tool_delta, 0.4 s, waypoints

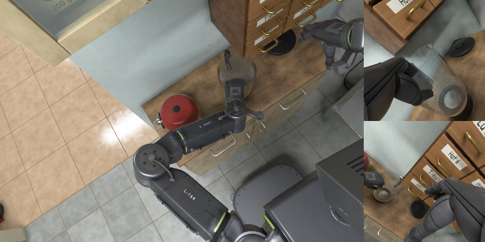R 215 620 346, 0 100 0, -53 0 85, 81, tips 13 -10 103, 18 89 104, 3 90 105, -11 90 102, -24 88 86. L 34 903 379, 2 94 33, -5 33 -94, 0, tips 13 -31 104, 18 -41 105, 5 -40 104, -11 -44 103, -23 -59 92. Camera 1869, -19 94 28, 98 19 0

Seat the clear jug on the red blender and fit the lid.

R500500500500500500500 L501493479501500501500t505465478i498519489m499507496r501507497l501503500
